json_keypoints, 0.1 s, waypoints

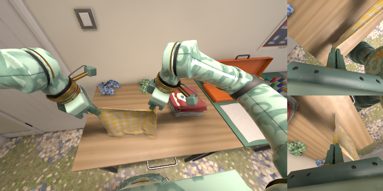R 371 -78 1038, 12 21 -97, -87 49 1, 2. L 374 138 1041, 14 -22 -97, -86 -51 -1, 2. Base. Head -8 48. Camera 153 -11 1349, 66 -9 -74, -14 -99 0
{"right": {"points": [356.9, -103.8, 1154.0, 380.4, -83.5, 1037.5, 361.1, -72.5, 1037.7]}, "left": {"points": [357.7, 164.1, 1157.1, 364.6, 132.2, 1041.1, 383.6, 143.5, 1041.3]}, "base": [0.0, 0.0, 0.000], "head": [-0.139, 0.837]}

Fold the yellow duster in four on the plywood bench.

{"right": {"points": [373.5, -100.0, 1149.8, 394.7, -82.6, 1032.5, 377.0, -73.3, 1032.4]}, "left": {"points": [375.4, 160.8, 1152.9, 378.4, 132.2, 1035.7, 400.5, 144.0, 1036.1]}, "base": [-0.1, 0.4, 0.000], "head": [-0.150, 0.846]}
